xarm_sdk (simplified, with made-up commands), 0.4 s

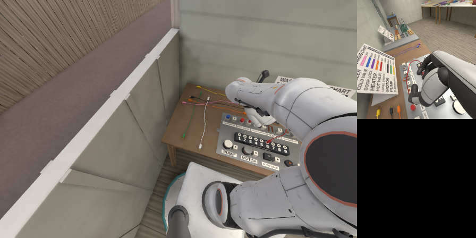R 541 -108 233, 65 -29 -71, -52 -85 -12, 21, tips 24 36 154, 24 96 156, 9 62 105, -14 57 93, -31 55 85. Base. Head 22 56. Camera 6 183 751, 51 21 -83, 37 -93 0
arm.set_servo_cartesian([540.9, -107.8, 232.7, -170.4, -44.3, -38.0])
arm.set_gripper_position(132)
arm.move_thumb(24.2, 36.5, 154.2)
arm.move_index(24.1, 96.4, 156.4)
arm.move_middle(8.8, 61.6, 105.1)
arm.move_ring(-14.3, 57.4, 93.4)
arm.move_little(-30.6, 55.2, 84.6)
base.move(0.0, 0.0, 0.0)
head.move(21.8, 56.4)

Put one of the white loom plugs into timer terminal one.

arm.set_servo_cartesian([606.6, -7.6, 229.9, -171.2, -43.3, -23.9])
arm.move_thumb(24.2, 36.4, 154.2)
arm.move_index(24.2, 96.2, 156.4)
arm.move_middle(8.8, 61.7, 104.7)
arm.move_ring(-14.4, 57.5, 93.3)
arm.move_little(-29.7, 55.3, 84.2)
base.move(-0.1, -0.1, 0.0)
